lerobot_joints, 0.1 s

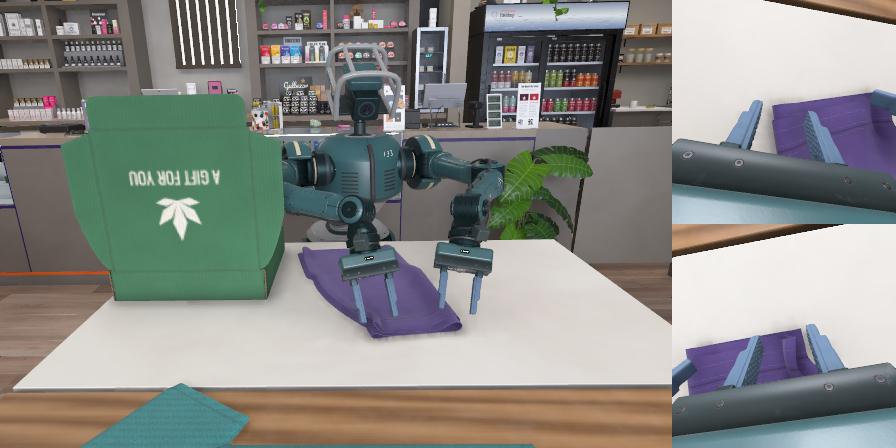R joints 94 29 -95 71 -106 64 -126, 671 -167 48, 50 5 -86, -9 -99 -11, 52. L joints 91 9 -93 53 87 -54 20, 686 -5 48, 47 -33 -82, -46 -88 10, 51. Torso joints 247. Base. Camera 1388 -432 472, -92 24 -30, 25 97 -2
{"right_j1.pos": 93.5, "right_j2.pos": 29.2, "right_j3.pos": -95.2, "right_j4.pos": 71.4, "right_j5.pos": -105.7, "right_j6.pos": 63.9, "right_j7.pos": -126.1, "right_grip.pos": 47, "left_j1.pos": 91.0, "left_j2.pos": 9.0, "left_j3.pos": -93.2, "left_j4.pos": 53.0, "left_j5.pos": 86.6, "left_j6.pos": -53.6, "left_j7.pos": 20.2, "left_grip.pos": 46, "t1.pos": 247.4, "forward.pos": 0.0, "left.pos": 0.0, "turn_left.pos": 0.0}

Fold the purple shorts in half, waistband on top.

{"right_j1.pos": 92.7, "right_j2.pos": 28.9, "right_j3.pos": -95.4, "right_j4.pos": 70.9, "right_j5.pos": -106.2, "right_j6.pos": 63.0, "right_j7.pos": -126.0, "right_grip.pos": 47, "left_j1.pos": 90.2, "left_j2.pos": 7.7, "left_j3.pos": -93.2, "left_j4.pos": 51.6, "left_j5.pos": 86.3, "left_j6.pos": -53.0, "left_j7.pos": 20.0, "left_grip.pos": 46, "t1.pos": 247.4, "forward.pos": 0.1, "left.pos": 0.0, "turn_left.pos": 0.0}
